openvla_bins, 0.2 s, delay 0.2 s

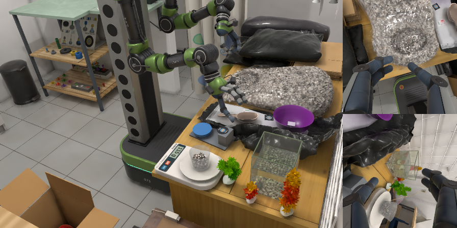R 234 -16 1103, 52 74 -43, 15 -57 -81, 94, tips 0 -56 146, 12 55 147, -12 55 147. L 303 -314 1503, 42 89 17, -74 45 -49, 31, tips 0 25 146, 12 -23 146, -12 -22 147. Base. Camera 1504, -10 -81 -58

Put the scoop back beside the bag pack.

110 134 130 153 182 131 189 128 128 128 128 128 128 128 128 128 128 128 128 128 129 128 121 128 128 128 128 128 128 128 128 128 128 128 128
